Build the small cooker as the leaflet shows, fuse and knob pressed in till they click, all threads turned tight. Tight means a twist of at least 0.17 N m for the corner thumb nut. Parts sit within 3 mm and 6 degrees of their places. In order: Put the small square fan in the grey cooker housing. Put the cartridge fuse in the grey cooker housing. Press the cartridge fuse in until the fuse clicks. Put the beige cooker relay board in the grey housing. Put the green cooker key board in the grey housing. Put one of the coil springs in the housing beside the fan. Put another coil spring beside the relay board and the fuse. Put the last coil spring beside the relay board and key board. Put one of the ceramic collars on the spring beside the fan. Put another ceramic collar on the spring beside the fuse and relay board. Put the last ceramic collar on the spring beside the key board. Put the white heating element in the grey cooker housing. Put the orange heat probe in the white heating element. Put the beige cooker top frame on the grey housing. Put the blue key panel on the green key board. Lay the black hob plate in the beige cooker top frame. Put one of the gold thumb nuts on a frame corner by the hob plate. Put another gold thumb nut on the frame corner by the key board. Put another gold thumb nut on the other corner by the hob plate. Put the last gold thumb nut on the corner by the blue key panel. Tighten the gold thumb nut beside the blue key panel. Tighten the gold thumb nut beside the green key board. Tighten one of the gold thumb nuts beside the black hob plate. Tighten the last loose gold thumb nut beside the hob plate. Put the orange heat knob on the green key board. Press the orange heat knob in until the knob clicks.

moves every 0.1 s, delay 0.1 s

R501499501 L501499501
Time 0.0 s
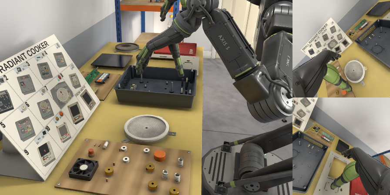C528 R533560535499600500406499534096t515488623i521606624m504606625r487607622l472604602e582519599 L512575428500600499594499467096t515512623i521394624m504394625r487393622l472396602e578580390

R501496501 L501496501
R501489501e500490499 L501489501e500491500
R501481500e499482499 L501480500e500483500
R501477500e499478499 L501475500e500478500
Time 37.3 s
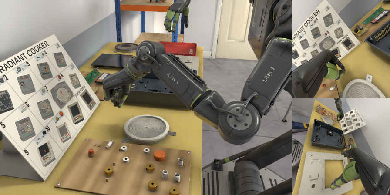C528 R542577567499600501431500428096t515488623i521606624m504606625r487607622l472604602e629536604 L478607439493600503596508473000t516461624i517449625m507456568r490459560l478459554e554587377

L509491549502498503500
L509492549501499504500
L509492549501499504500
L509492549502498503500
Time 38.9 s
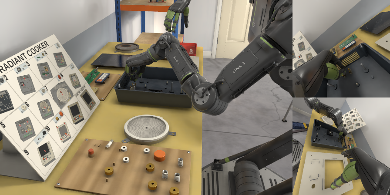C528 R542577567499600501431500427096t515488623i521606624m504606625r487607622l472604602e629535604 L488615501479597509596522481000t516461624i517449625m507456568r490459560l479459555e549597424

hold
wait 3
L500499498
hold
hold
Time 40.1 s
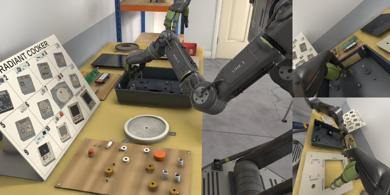C528 R542577567499600501431500428096t515488623i521606624m504606625r487607622l472604602e629536604 L487610501479597509595523481000t516462624i516446625m507456569r490459561l479460555e548596424

L496472471498514499500i499482499m500500502r500500502l500501503
L496485466498517499500m500500502r500500502
L496494464498518499500t500502500r500501501
L496501465497518499500m500500501r500501501
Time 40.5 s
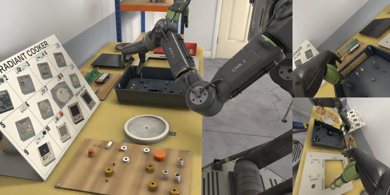C528 R542577567499600501431500428096t515488623i521606624m504606625r487607622l472604602e629535604 L486599490481598510590521462032t515485625i515421626m506457573r490458564l479461559e543592412

L495504465497518499500
L495506465498518499500r500501501
L495507465498518499500
L495506464498518499500
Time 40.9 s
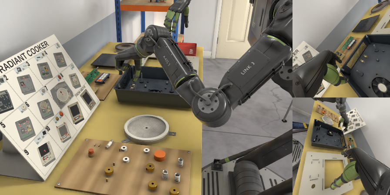C528 R542577567499600501431500428096t515488623i521606624m504606625r487607622l472604602e629535604 L484601475485598510576518438032t515486625i515420625m506457574r490459565l479461560e544588395

L495506464497518499500
L495506465497518499500
L495506465498518499500
L495506465498518499500
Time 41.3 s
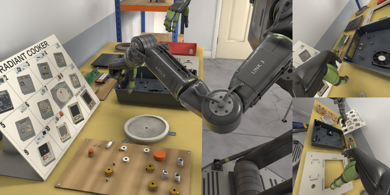C528 R542577567499600501431500428096t515488623i521606624m504606625r487607622l472604602e629535604 L481604460489599510557514419032t515486625i515420625m506457574r490460566l479461560e546582381

L496506465498518499500
L496506465497518499500
L496507466497518499500
L495507466497518499500
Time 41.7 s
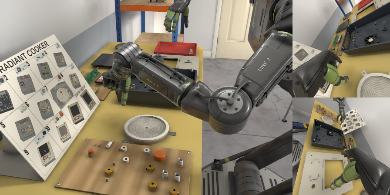C528 R542577567499600501431500428096t515488623i521606624m504606625r487607622l472604602e629535604 L479607445493599509534510406032t515486625i515420625m506457574r490460566l479461560e547577375

L495506466497518500500
L496506465497518500500
L496506465497518499500
L495507466496519499500
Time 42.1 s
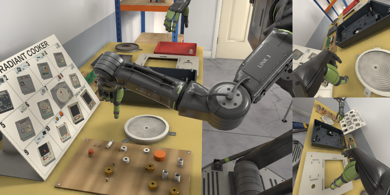C528 R542577567499600501431500428096t515488623i521606624m504606625r487607622l472604602e629535604 L477610431496600506507506400032t515486625i515420625m506457574r490460566l479461560e544574374

L495507466496519500500
L496506466497518500500
L497505468497516499500
L496506472497515499500
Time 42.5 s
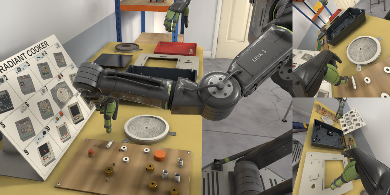C528 R542577567499600501431500428096t515488623i521606624m504606625r487607622l472604602e629535604 L475614416498600503480502402032t515486625i515420625m506457574r490460566l479461560e539569378

L497510480498511500500
L499511487498507500500
L500508494
L501502498
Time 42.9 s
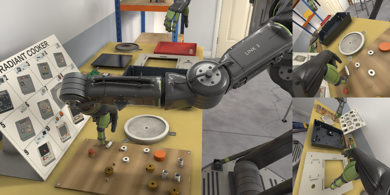C528 R542577567499600501431500428096t515488623i521606624m504606625r487607622l472604602e629535604 L473618407500600500464500407032t515486625i515420625m506457574r490460566l479461560e534565383

hold
hold
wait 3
L500500501
hold
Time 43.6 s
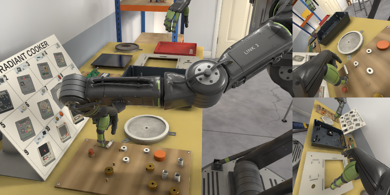C528 R542577567499600501431500428096t515488623i521606624m504606625r487607622l472604602e629535604 L473619406500600500463500407032t515486625i515420625m506457574r490460566l479461560e534565383

L501499500
hold
hold
L501504500501500500500
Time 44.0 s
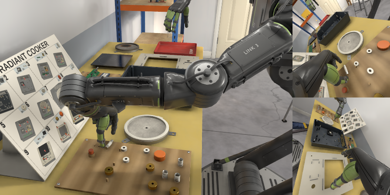C528 R542577567499600501431500428096t515488623i521606624m504606625r487607622l472604602e629535604 L473619407500600499463499407032t515486625i515420625m506457574r490460566l479461560e534565384

L501510500
L501511501501500500500
L501509500
L501505499
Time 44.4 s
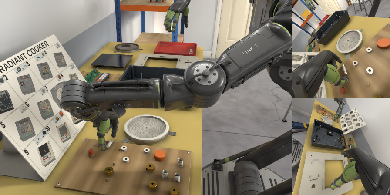C528 R542577567499600501431500428096t515488623i521606624m504606625r487607622l472604602e629535604 L473622407500600501463501407032t515486625i515420625m506457574r490460566l479461560e533566385

hold
hold
Lt500495500i501505500
hold
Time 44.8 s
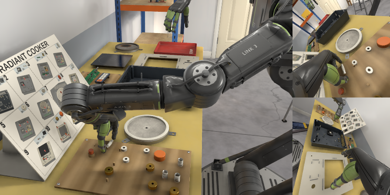C528 R542577567499600501431500428096t515488623i521606624m504606625r487607622l472604602e629535604 L473624407500600501463501407032t515486625i515421625m506457574r490460566l479461560e533566385

Li500505500
Lt500495500i500505500
Lt500495500i500505500
Lt500495500i500505500
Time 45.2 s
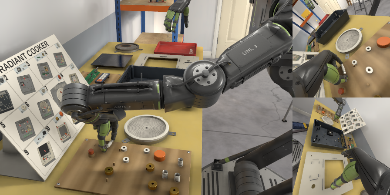C528 R542577567499600501431500428096t515488623i521606624m504606625r487607622l472604602e629535604 L473624407500600501463501407024t515481625i515427626m506457574r490460566l479461560e533566385

Lt500494500i500505500
Lt500497499i500503499
Lt500493498i500507498m500500498r500500498l500500499
Lt500490498i501509498m500500497r500500497l501500497
L501497500m500500497
L501493500m500500497r500500497l501499497
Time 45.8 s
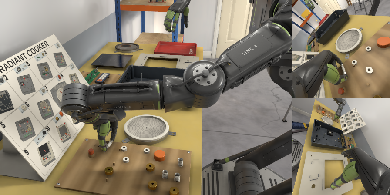C528 R542577567499600501431500428096t515488623i521606624m504606625r487607622l472604602e629535604 L473624407500600501463501407021t515479624i515430625m506457573r490460564l479461559e533566385

L501490500m500500497r500500497l501500497
L501489500m500500497
L501492499m500500497r500500497l500500498
hold
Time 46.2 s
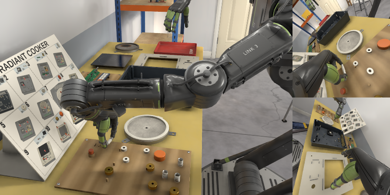C528 R542577567499600501431500428096t515488623i521606624m504606625r487607622l472604602e629535604 L473621407500600501463501407020t515478625i515430625m506457569r490460561l479461555e534566384

Lm500500497r500499497l500500498
hold
Lt501491498m500500497l500499498
L501495504
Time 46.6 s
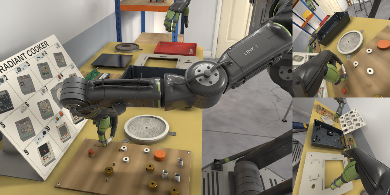C528 R542577567499600501431500428096t515488623i521606624m504606625r487607622l472604602e629535604 L473620407500600501463501407020t515478625i515430625m506456565r490459558l479461553e534565384

L502488511m500499498r499499499
L505484523501499502500
L507486537501498503500e508509493
L509489547501497503500t501492499i501509498m500499499r500499499l500499499e506510498
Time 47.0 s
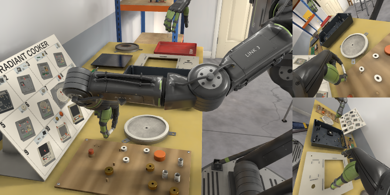C528 R542577567499600501431500428096t515488623i521606624m504606625r487607622l472604602e629535604 L474615414498600501464501407021t515478624i515429625m506456563r490458557l478460552e535567383

L509489552502497503500e503510504
L509489553502497503500e501510508
L509489552501497503500e498508511
L509489552501498503500
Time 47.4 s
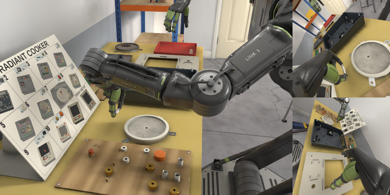C528 R542577567499600501431500428096t515488623i521606624m504606625r487607622l472604602e629535604 L478611436494600502469500405021t515479625i515430625m506455562r490458556l478459551e537571383

L509489552502498504500
L509489552502497504500
L509489552502497503500
L509488553502497504500
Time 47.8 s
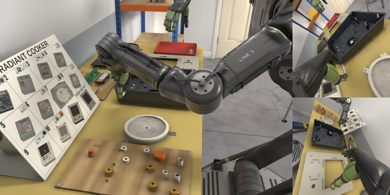C528 R542577567499600501431500428096t515488623i521606624m504606625r487607622l472604602e629535604 L481607459488599504472500404021t515479625i515430625m506455562r490458556l478459551e535574390

L509488552501497504500
L509489551501498504500
L509490551502498504500
L509496548502497503500
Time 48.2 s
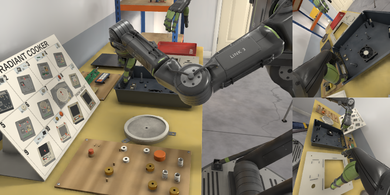C528 R542577567499600501431500428096t515488623i521606624m504606625r487607622l472604602e629535604 L485602482483598505476500403021t515479625i515430625m506455562r490458556l478459551e532575402

L508505543501497503500
L506516533
L504524522501499502500
L502528511
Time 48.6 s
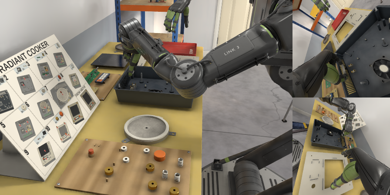C528 R542577567499600501431500428096t515488623i521606624m504606625r487607622l472604602e629535604 L488606500480598505479500402021t515479625i515430625m506455562r490458556l478459551e531576415

L501526504
L501518500
L501508499
hold
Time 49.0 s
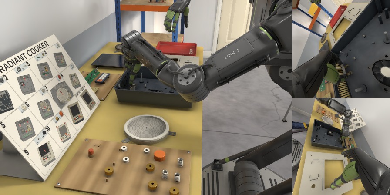C528 R542577567499600501431500427096t515488623i521606624m504606625r487607622l472604602e629535604 L488616502479598505480501402021t515479625i515430625m506455562r490458556l478459551e533580417

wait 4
L501498499
hold
hold
hold
L501501498502500500500
L502504497503500500500
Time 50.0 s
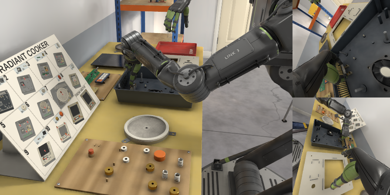C528 R542577567499600501431500428096t515488623i521606624m504606625r487607622l472604602e629535604 L488616502479598506480501402021t515479625i515430625m506455562r490458556l478459551e534581417

L502506497
L501505498
L500503499
hold
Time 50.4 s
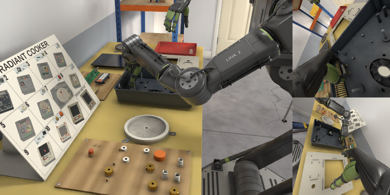C528 R542577567499600501431500428096t515488623i521606624m504606625r487607622l472604602e629535604 L488618501479597508480504402021t515479625i515430625m506455562r490458556l478459551e535582416

hold
Lt500493499i501506499r500499500
Lt500498500i500502500r500499500
Lt500501500i500499500r500501500
Lt500503500i500497500r500501500
Lt500505500i500495500
hold
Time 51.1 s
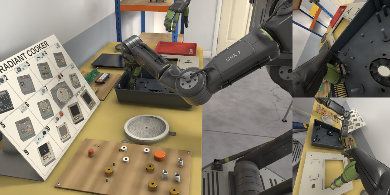C528 R542577567499600501431500428096t515488623i521606624m504606625r487607622l472604602e629535604 L488619501479597508480504402024t515480625i515428625m506455562r490458556l478459551e535582416

Li500497500m500501503r500501502l500501502
Lt500501500m500502507r500501503l501502505
Lt500499500i500499500m500501508r500501507l500501504
Lm500501507r500501506
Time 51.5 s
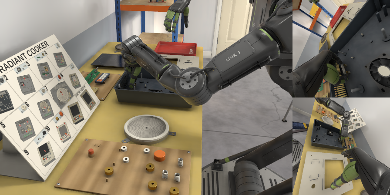C528 R542577567499600501431500428096t515488623i521606624m504606625r487607622l472604602e629535604 L488619501479597508480504402029t515484625i515424625m506456565r490459558l478460553e535582416

L501497499m500500505l500500502
L501491499r500500502
L501486499m500500502r500500502
L501489499r500500502l500500502
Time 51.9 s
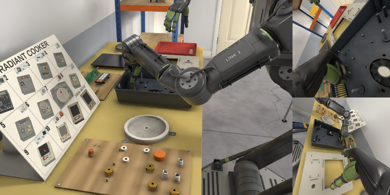C528 R542577567499600501431500428096t515488623i521606624m504606625r487607622l472604602e629535604 L488617501479597508480504402028t515483625i515424625m506457573r490460564l478460556e535582416

hold
L500498499r500500501
Ll501500501
L501498499501499500500t500494500i500505500l501501502
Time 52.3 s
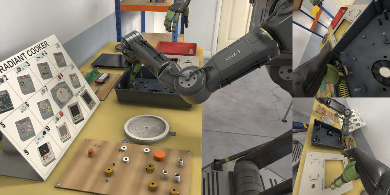C528 R542577567499600501431500428096t515488623i521606624m504606625r487607622l472604602e629535604 L488615501479597508480504402028t515483625i515424625m506457574r490460566l478460558e534581415

L501499499502494499500
L501499499502489499500i500505500e503504493
L501499499503484499500t500495500i500505500
L501499499504480499500t500495500i500505500
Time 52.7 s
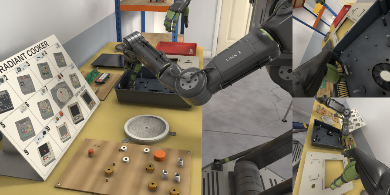C528 R542577567499600501431500428096t515488623i521606624m504606625r487607622l472604602e629536604 L488615501479597508488506401021t516478625i515428625m506457574r490460566l479461560e535582414

L501499499505478499500t500495500i500505500
L501499499505478499500t500495500i500505500
L501499499505477499500t499495500i500505500
L501498499505477499500t499495500i500505500
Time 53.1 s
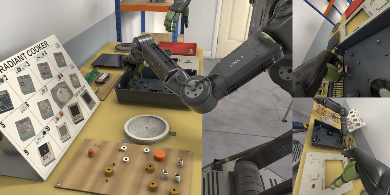C528 R542577567499600501431500428096t515488623i521606624m504606625r487607622l472604602e629536604 L488615501478597508519512403012t516472625i515434626m506457574r490460566l479461560e539587411

L501498500505477498500t499494500i500506500
L501499500505477498500t500494500i500506500
L501499500505478499500t500494500i500506500
L501499499504478499500t500494500i501506500
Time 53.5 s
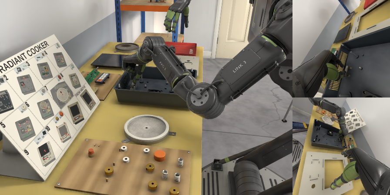C528 R542577567499600501431500428096t515488623i521606624m504606625r487607622l472604602e629536604 L488614501479597507552517416002t515466625i516440626m506457574r490460566l479461560e544593413

L501499499504477499500t500494500i501506500e508506510
L501499499505477499500t500496499
L501498499505477499500t501487496i502513496m500500499r500500499l500499499e507506514
L501499499504478498500t503474488i505526487m500500497r500500497l500500498
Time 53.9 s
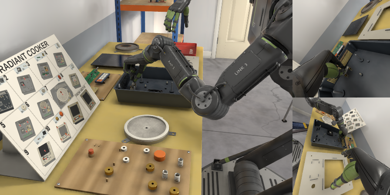C528 R542577567499600501431500428096t515488623i521606624m504606625r487607622l472604602e629535604 L488614501478597506577521440000t515460625i516446626m506457574r490460566l479461560e549597418

L501498500504479499500t504470486i506530484l501500497
L500498499504480499500t503479491i504521490m500500497r500500497l501499497
L500499499504483499500t502489496i502511496m500500497r500500497l501499497
L501499499503487500500t502498498i501502499m500500497r500500497
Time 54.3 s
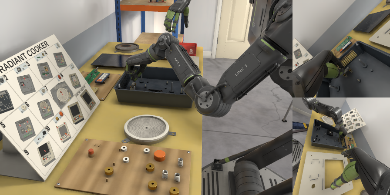C528 R542577567499600501431500428096t515488623i521606624m504606625r487607622l472604602e629536604 L488614501479597506592522468000t513457624i517449625m506457571r490460563l479461557e553600425

L501499499501492500500i501502499m500500497r500500497l500500498
Lt501498498m500500497r500499498l500500498
Lm500499498l500499499
Lm500499500
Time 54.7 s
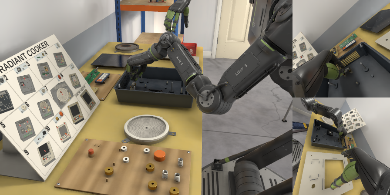C528 R542577567499600501431500428096t515488623i521606624m504606625r487607622l472604602e629536604 L489614501478597505596522481000t514459623i517448626m506457567r490460560l479460554e554600429

Lr499499501l500500501
L500503498m500500502
L500506498499500500500
L501508498
L501508499
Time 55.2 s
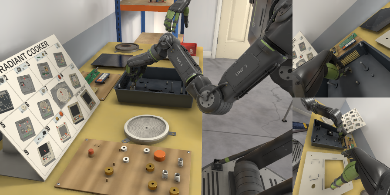C528 R542577567499600501431500427096t515488623i521606624m504606625r487607622l472604602e629536604 L488616500479598504596522481000t514459623i518448625m506456568r490459560l478460555e555601429

L501508499
L501509498t501490497i501509497
L501512498t502483494i502517493
L501514498t502489497i502512496
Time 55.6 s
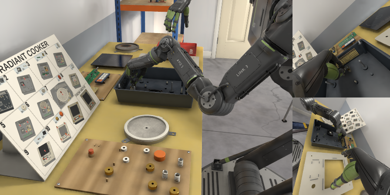C528 R542577567499600501431500428096t515488623i521606624m504606625r487607622l472604602e629536604 L488618501478597505595523481000t514458623i517447626m506456568r490459560l478460555e555601429

Lt501495499i500508497m500500501r500500501l501500501
L501510499m500500502
L501502499t501494499r500500502l500501502
L500492498i501508497
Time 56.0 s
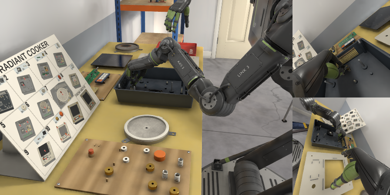C528 R542577567499600501431500428096t515488623i521606624m504606625r487607622l472604602e629536604 L489619501477597505595524481000t514457623i517446626m506456569r490459561l479460555e556602428

L500484498i501510497
L501480499t502493498
L501486499t502492497i501511496l501500500
L501494499t502490497i502512496
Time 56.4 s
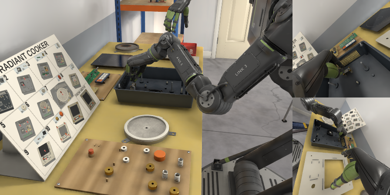C528 R542577567499600501431500428096t515488623i521606624m504606625r487607622l472604602e629536604 L488614500478598504596522481000t514457624i516447626m506456570r490459562l478461557e554600429

Lt502489496i502512495
Lt503488496i503513495r500500499l500500499
L500497499t503487495i503514494m500500499
L500488499t503490496i502511496m500500497r500500497l500499498e494495501
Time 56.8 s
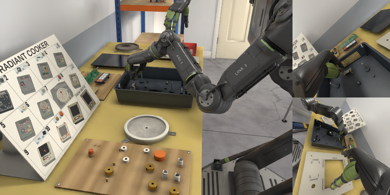C528 R542577567499600501431500428096t515488623i521606624m504606625r487607622l472604602e629536604 L489613500479598504596522481000t513457624i517448626m506456570r490459562l479461557e554600430

L501476499t501497499i499504499l501499498
L501467499t501498499m500500497r500499498
L501462499m500500499
L501460499m500500501e483484508
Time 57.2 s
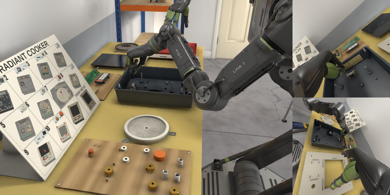C528 R542577567499600501431500428096t515488623i521606624m504606625r487607622l472604602e629535604 L488604500478598504596522481000t514458624i517447626m506456567r490459560l479460554e551597431

L501462499r500500501e477479503
L500468499i500503499l500500501e480481502
L500476498i501503499e488486504
L501486499
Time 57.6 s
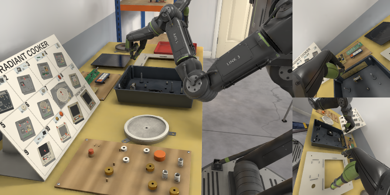C528 R542577567499600501431500428096t515488623i521606624m504606625r487607622l472604602e629536604 L488589500478598504596522481000t514459624i517448626m506456568r490458560l479460554e543590433

Lt501496498
Lt501497499i500501500m500500501
Lm500500502r500501502l500501501
Lt501495498i500502499
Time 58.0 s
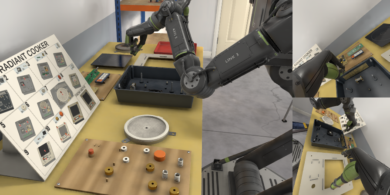C528 R542577567499600501431500428096t515488623i521606624m504606625r487607622l472604602e629536604 L489585500479598504596522481000t514460624i518449625m506456568r490458561l479460555e542588434

Lr500500501
Ri499500500m500493500r500499500 Lm500500499r500500499l501500500
Ri497500500m500467494r500480501l501492504 Lt501497499i500500499m500500499
Ri495500500m501444473r501448487l503463506 Lm500501500r499500500
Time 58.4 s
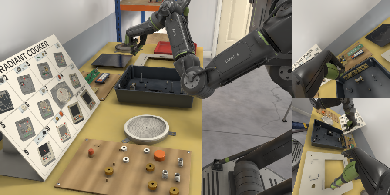C528 R542577567499600501431500428096t515488623i521606624m504605625r487606622l472604602e629536604 L489586500479598504596522481000t514460624i518450625m506456570r490459562l478461556e542588434

Ri495500500m502448457r502437457l507439486 Lr500500501
Rm502471460r502457447l506445457 Lm500500501l500500501
Rm501491477r502485460l504473453 Li500499500
Rm501498491r501498486l501496471
